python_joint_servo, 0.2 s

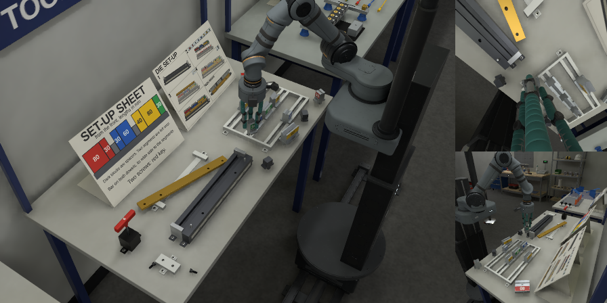R joints 12 -64 34 118 -8 33 -48, 419 227 1000, 0 0 -100, 100 3 0, 35. Torso joints 888. Base. Camera -219 1428 2295, 36 -58 -73, -85 -53 0
arm.servo_j([0.208, -1.110, 0.592, 2.052, -0.144, 0.579, -0.846])
arm.gripper.move(0.035)
torso.move(0.888)
base.move(0.000, 0.000, 0.000)

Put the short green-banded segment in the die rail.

arm.servo_j([0.082, -1.065, 0.657, 1.896, -0.170, 0.675, -1.018])
arm.gripper.move(0.026)
